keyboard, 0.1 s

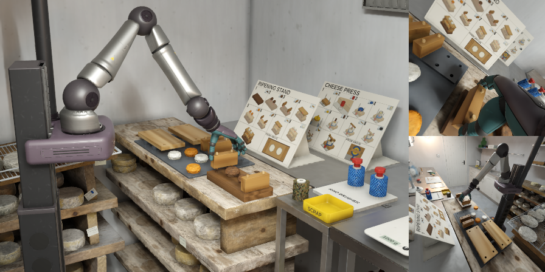R 71 678 1926, 3 100 2, 85 -3 52, 95, tips 21 -6 124, 21 104 123, 4 102 124, -13 114 117, -29 112 97. Base. Camera 768, 0 30 95, 100 0 0

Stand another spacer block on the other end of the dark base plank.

> a1 f1 s2 k1 q1 x15
